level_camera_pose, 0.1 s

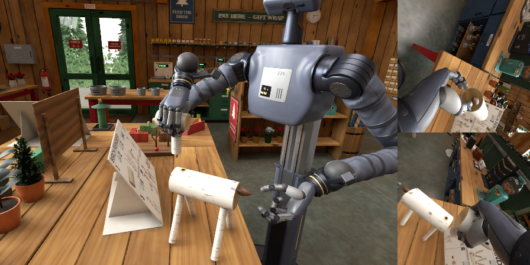R -53 235 681, 1 100 1, -33 1 -94, 20, tips 14 29 122, 21 61 123, 3 67 124, -13 62 122, -28 70 109. L 187 375 538, -99 -9 14, 15 -86 48, 38, tips 15 -21 124, 24 -74 125, 6 -74 125, -10 -40 66, -22 -40 60. Base. Camera 562, 1 33 94, 100 -2 0
R487559420501600501467501406020t500500500i500500500m500500500r500500500l500500500 L547594384401491514515414548038t500500500i500500500m500500500r500500500l500500500 B500500500

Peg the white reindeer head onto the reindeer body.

R491556411500600501464501407005t500530490i499485495m501487495l499496500 Ll501500499
